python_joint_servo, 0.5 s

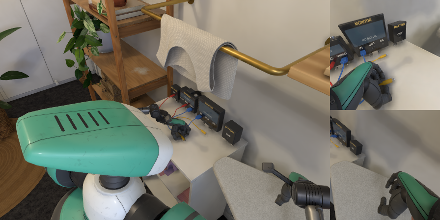R joints 100 102 -70 129 90 -68 33, 432 -343 203, 0 15 -99, 100 0 0, 15, tips 17 25 106, 17 68 108, 7 43 74, -10 40 66, -21 39 59. L joints 70 59 -72 99 82 -40 23, 565 151 -3, -12 -40 -91, -95 32 -2, 10, tips 18 -29 106, 18 -65 108, 6 -43 74, -10 -40 66, -22 -39 59. Torso joints 184. Base. Camera -75 -315 868, 56 51 -65, 66 -75 -2
right.servo_j([1.752, 1.772, -1.228, 2.247, 1.576, -1.190, 0.570])
right.gripper.move(0.015)
right.move_thumb(0.017, 0.025, 0.106)
right.move_index(0.017, 0.068, 0.108)
right.move_middle(0.007, 0.043, 0.074)
right.move_ring(-0.010, 0.040, 0.066)
right.move_little(-0.021, 0.039, 0.059)
left.servo_j([1.223, 1.021, -1.254, 1.722, 1.439, -0.697, 0.399])
left.gripper.move(0.010)
left.move_thumb(0.018, -0.029, 0.106)
left.move_index(0.018, -0.065, 0.108)
left.move_middle(0.006, -0.043, 0.074)
left.move_ring(-0.010, -0.040, 0.066)
left.move_little(-0.022, -0.039, 0.059)
torso.move(0.184)
base.move(0.000, 0.000, 0.000)

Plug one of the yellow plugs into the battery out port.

right.servo_j([1.752, 1.771, -1.228, 2.247, 1.576, -1.190, 0.570])
right.move_middle(0.007, 0.044, 0.074)
right.move_ring(-0.010, 0.040, 0.067)
right.move_little(-0.021, 0.039, 0.060)
left.servo_j([1.222, 1.021, -1.253, 1.721, 1.440, -0.697, 0.397])
left.gripper.move(0.002)
left.move_thumb(0.018, -0.034, 0.106)
left.move_index(0.018, -0.058, 0.108)
left.move_middle(0.006, -0.043, 0.075)
left.move_little(-0.021, -0.039, 0.059)
